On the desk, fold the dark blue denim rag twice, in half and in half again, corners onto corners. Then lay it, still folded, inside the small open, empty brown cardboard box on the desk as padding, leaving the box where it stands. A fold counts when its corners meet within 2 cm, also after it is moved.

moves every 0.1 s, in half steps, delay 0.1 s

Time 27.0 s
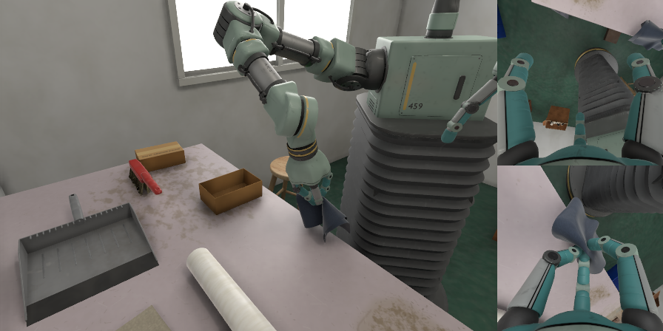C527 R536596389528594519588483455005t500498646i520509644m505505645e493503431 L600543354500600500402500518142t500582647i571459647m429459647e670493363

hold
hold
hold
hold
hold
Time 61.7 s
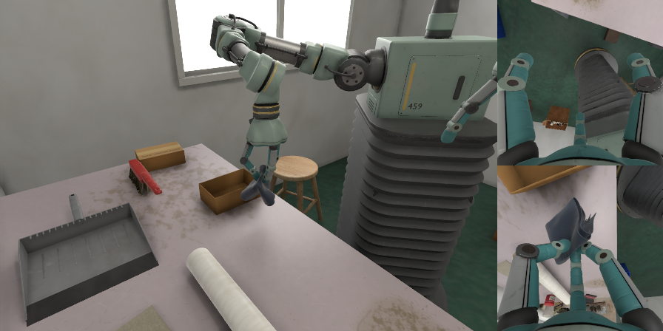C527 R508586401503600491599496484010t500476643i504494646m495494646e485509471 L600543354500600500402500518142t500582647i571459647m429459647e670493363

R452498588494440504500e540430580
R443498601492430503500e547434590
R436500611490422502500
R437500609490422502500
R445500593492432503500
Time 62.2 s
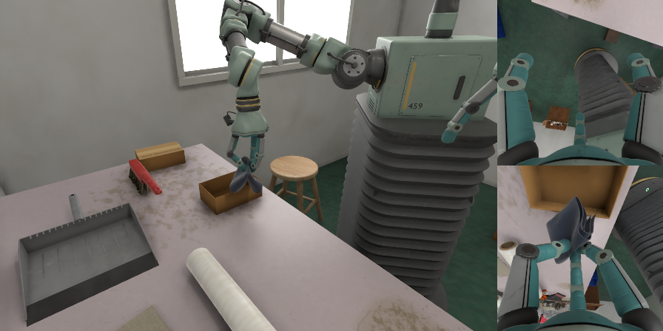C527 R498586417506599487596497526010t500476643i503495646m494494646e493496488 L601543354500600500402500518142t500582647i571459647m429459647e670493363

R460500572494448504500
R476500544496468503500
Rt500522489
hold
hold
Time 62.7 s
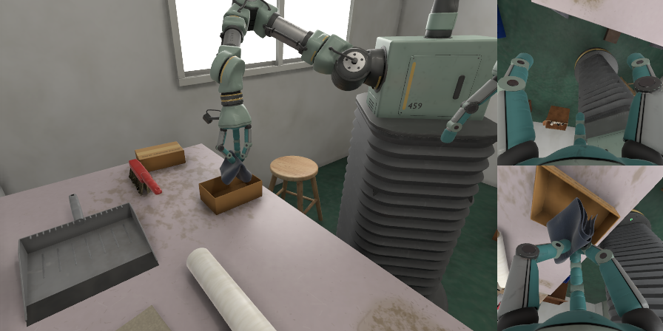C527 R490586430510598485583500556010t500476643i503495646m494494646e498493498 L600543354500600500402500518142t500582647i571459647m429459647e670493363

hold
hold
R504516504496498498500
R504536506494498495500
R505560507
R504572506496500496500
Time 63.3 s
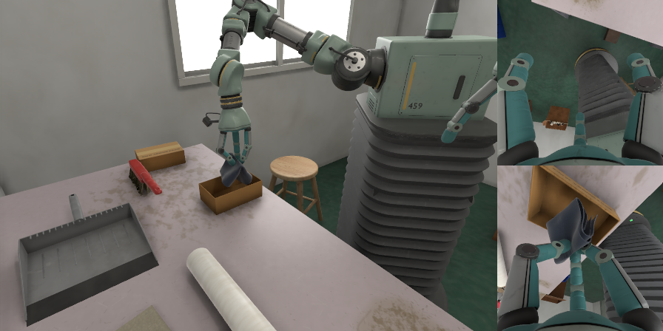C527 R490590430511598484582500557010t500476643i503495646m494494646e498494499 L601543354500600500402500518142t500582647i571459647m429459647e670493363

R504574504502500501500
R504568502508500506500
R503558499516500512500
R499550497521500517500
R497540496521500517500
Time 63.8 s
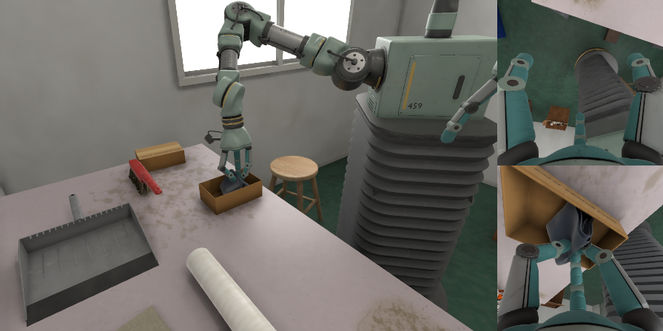C527 R490603431509599488582499557010t500476643i503495646m494494646e493500494 L600543354500600500402500518142t500582647i571459647m429459647e670493363

R496532496518500513500
R497518496511500510500
R498508499506500505500
hold
hold
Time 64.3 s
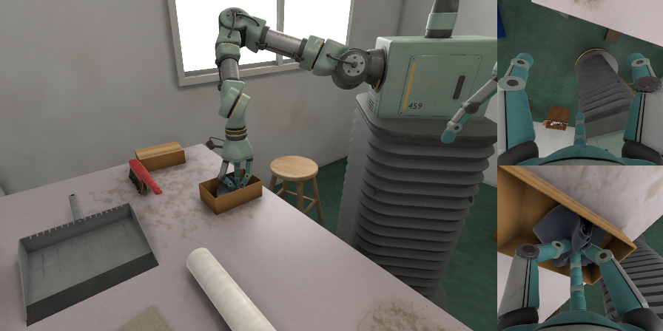C527 R489609430502600498582500557010t500476643i503495646m494494646e489505486 L600544354500600500402500518142t500582647i571459647m429459647e670493363

hold
R502504501502500501500
R500512500
R500518500504500502500
R498520499
R500516500503500504500
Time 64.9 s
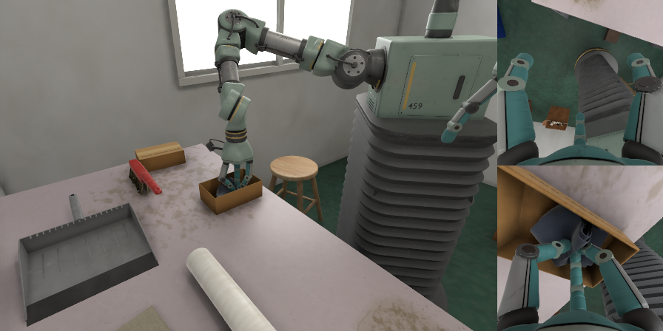C527 R489611430501600499582500557010t500476643i503495646m494494646e488506485 L600543354500600500402500518142t500582647i571459647m429459647e670493363

R500512500
hold
hold
hold
hold
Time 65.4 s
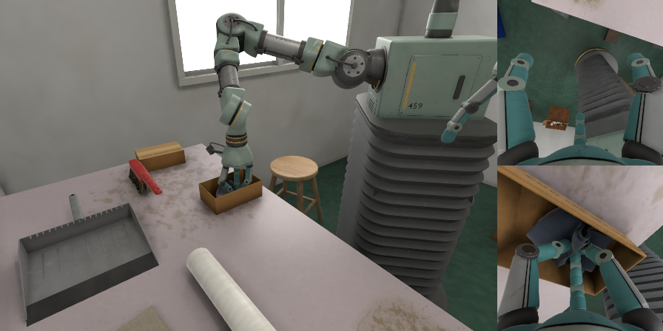C527 R489613430500600500582500557010t500476643i503495646m494494646e487508484 L601543354500600500402500518142t500582647i571459647m429459647e670493363

R502500501t500480504i489501493m513502492
Rt500473504i505510501m496512501
Ri505511501m497511501
Rm498509501
Ri502503500
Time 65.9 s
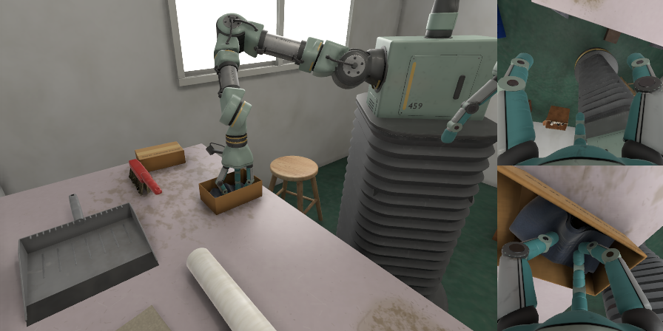C527 R489613430500600500582500557026t500453647i507503647m492503647e487508484 L600543354500600500402500518142t500582647i571459647m429459647e670493363

hold
Rm499501500
Rm498502500
hold
Rm497503501
hold
Rm497502502
Rm497501502
Rm498499502
Rm499498501
R502498501m500497500
R502484501m500499499
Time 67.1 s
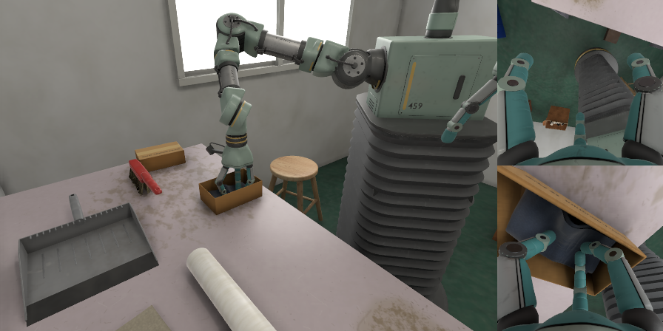C527 R489613430500600500582500557031t500450647i508505647m491505648e487508484 L601543354500600500402500518142t500582647i571459647m429459647e670493363

R502468501m501500499
R502448501
R504434502
R504426502
R505424498
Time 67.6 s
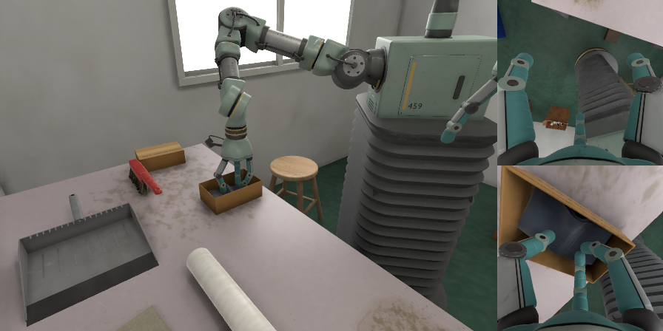C527 R489606430500600500582500557031t500449647i509505647m492505647e489504485 L600544354500600500402500518142t500582647i571459647m429459647e670493363

R506442496
hold
hold
hold
hold
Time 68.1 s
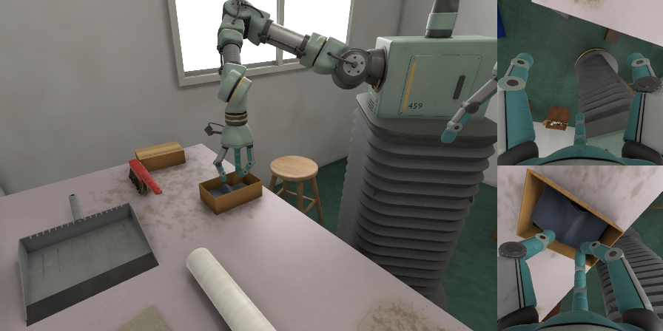C527 R489598429500600500582500557031t500449647i509505647m492505647e491499487 L600543354500600500402500518142t500582647i571459647m429459647e670493363

R510472489
R517448475
R520432468
R519434467
R513452478
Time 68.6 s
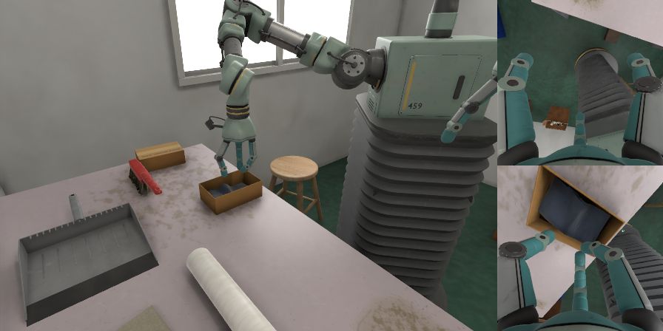C527 R491591425500600500582500557031t500449647i509505647m492505647e492497487 L600543354500600500402500518142t500582647i571459647m429459647e670493363

R508470488
hold
hold
hold
hold
R506480492t500512500i525515500m475515500
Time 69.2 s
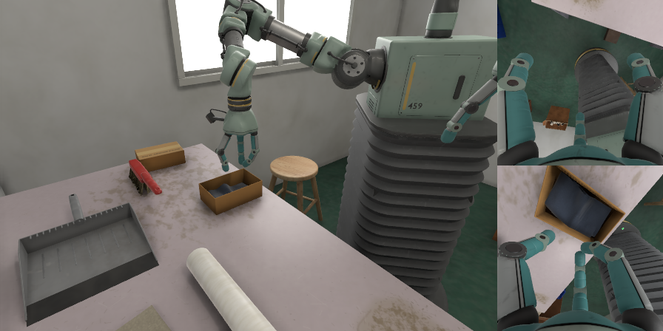C527 R492586423500600500582500557031t500449647i509505647m492505647e493495486 L600543354500600500402500518142t500582647i571459647m429459647e670493363

R510462485t500503500i532519500m467519500
R514442476t500495500i533519500m467519500
R517430470t500491499
R519422467m490506499
R519420467
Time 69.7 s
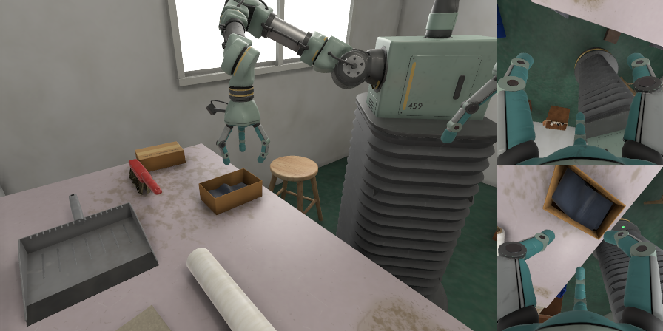C527 R494578419500600500582500557085t500448647i543525647m457525647e493493485 L600543354500600500402500518142t500582647i571459647m429459647e670493363

R517430470
R513442478
R512464486
hold
hold
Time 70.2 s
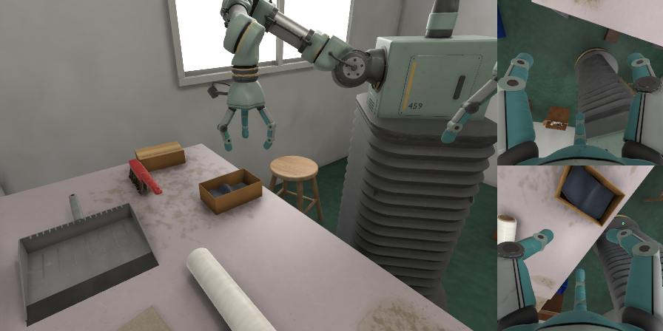C527 R496567414500600500582500557089t500447646i545526647m454527647e495488482 L600543354500600500402500518142t500582647i571459647m429459647e670493363

hold
hold
hold
hold
hold
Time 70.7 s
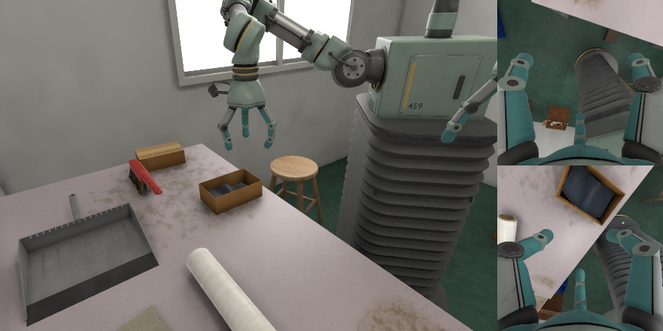C527 R496566414500600500582500557089t500447646i545526647m454527647e495488482 L600543354500600500402500518142t500582647i571459647m429459647e670493363

hold
hold
hold
hold
hold
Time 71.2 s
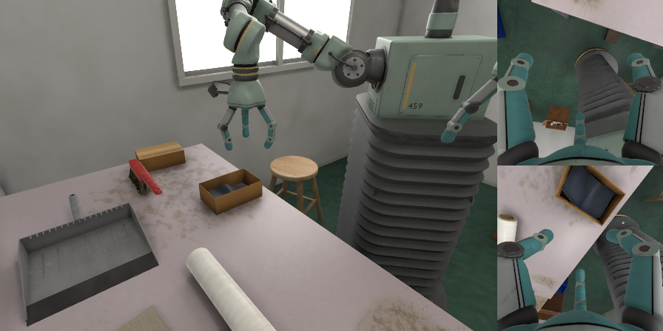C527 R496566414500600500582500557089t500447646i545526647m454527647e495488482 L600543354500600500402500518142t500582647i571459647m429459647e670493363

done
